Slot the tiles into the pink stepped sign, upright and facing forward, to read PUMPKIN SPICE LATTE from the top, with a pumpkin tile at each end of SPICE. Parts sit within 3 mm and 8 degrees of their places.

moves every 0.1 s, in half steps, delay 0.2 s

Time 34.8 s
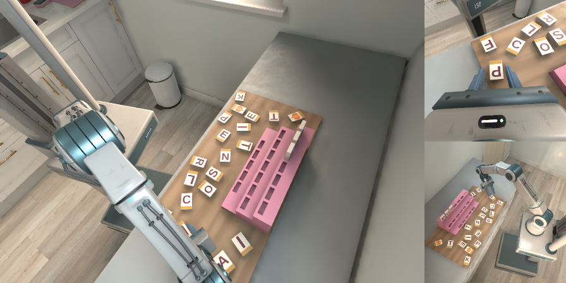C556 R460671283457570557580501560047e437583307

R501528503
R503536503501498498500
R501532503
R500520500
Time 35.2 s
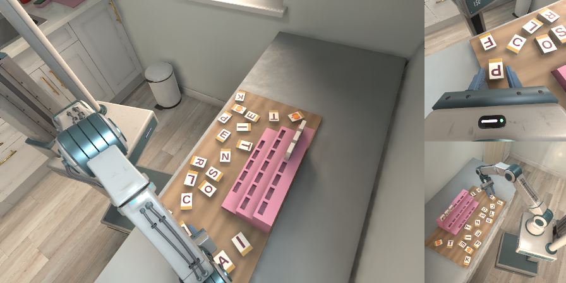C556 R460676284456570556579500561047e438586306

hold
hold
hold
R500500500500500500479
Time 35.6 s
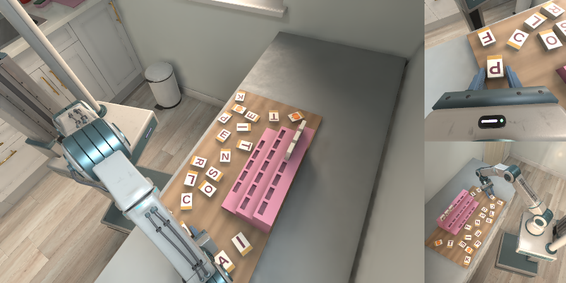C556 R460678284457570556579500561047e438587305

R500500500
hold
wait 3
R501480503496500501500
R507460505488498498500
